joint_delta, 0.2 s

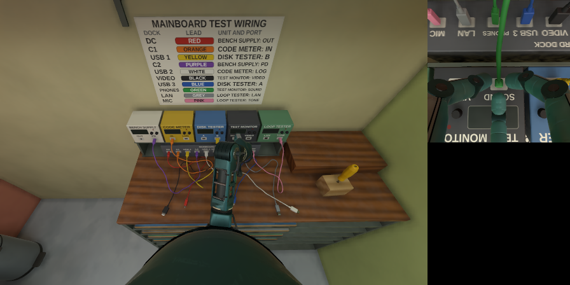R joints 7 16 115 -30 -95 -63, 594 -101 158, 82 1 -58, 28 87 41, 19, tips 0 -18 152, 15 9 152, -15 9 152. Torso joints 708. Base. Head 0 50. Camera 107 0 748, 64 0 -77, 0 -100 0

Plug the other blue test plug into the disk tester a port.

R501494520500489492501i500499500m499500500 B500500500 E500499
